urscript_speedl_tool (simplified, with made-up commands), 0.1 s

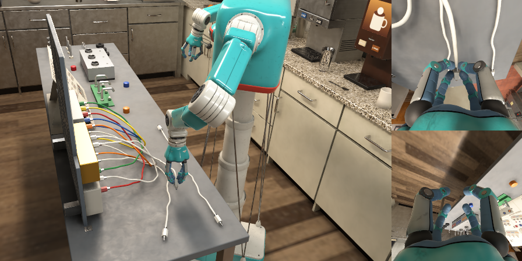R 14 637 1752, -19 97 15, -97 -17 -15, 38, tips 0 -25 123, 26 0 123, 0 26 123, -26 0 123. L -16 795 968, 2 97 -25, 66 17 73, 14, tips 0 11 122, 12 0 122, 0 -16 123, -16 0 123. Base. Camera 881, 3 52 85, 100 -6 0

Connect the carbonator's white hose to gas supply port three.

right: speedl(in_tool([0.000, 0.000, 0.000, 0.00, 0.00, 0.00]), a=5)
right: rq_move(179)
right: set_thumb([0.000, 0.000, 0.000])
right: set_index([0.000, 0.000, 0.000])
right: set_middle([0.000, 0.000, 0.000])
right: set_ring([0.000, 0.000, 0.000])
left: speedl(in_tool([0.036, -0.068, -0.112, 0.11, 0.11, 0.60]), a=5)
left: rq_move(255)
left: set_thumb([0.000, -0.011, 0.000])
left: set_index([-0.020, 0.000, 0.000])
left: set_middle([0.000, 0.010, 0.000])
left: set_ring([0.010, 0.000, -0.010])
set_base([0.000, 0.000, 0.00])
